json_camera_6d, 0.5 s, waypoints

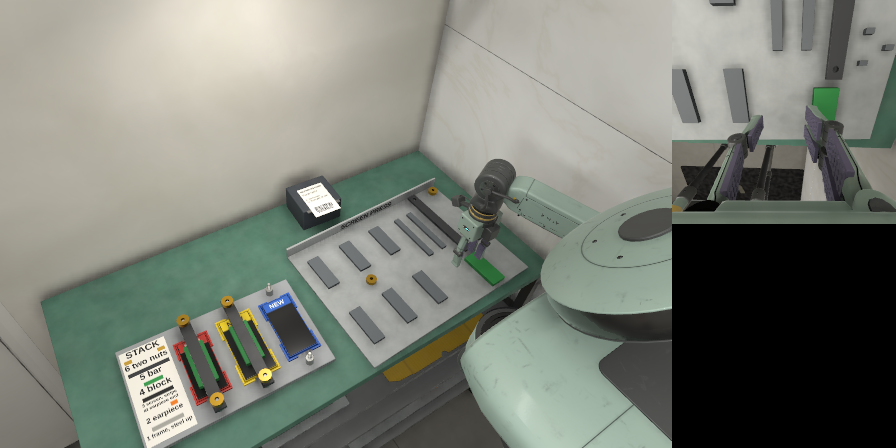R 320 75 1206, -5 68 73, 83 -38 41, 53. Base. Camera 1021, 4 -68 -73
{"arm": {"position": [0.320, 0.075, 1.206], "rotation": [-0.557, -0.627, 0.545, 0.829, -0.380, 0.410], "gripper": 0.053}, "base": [0.000, 0.000, 0.000]}

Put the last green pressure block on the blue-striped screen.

{"arm": {"position": [0.390, 0.070, 1.238], "rotation": [-0.567, -0.620, 0.542, 0.822, -0.392, 0.412], "gripper": 0.053}, "base": [0.000, 0.000, 0.000]}
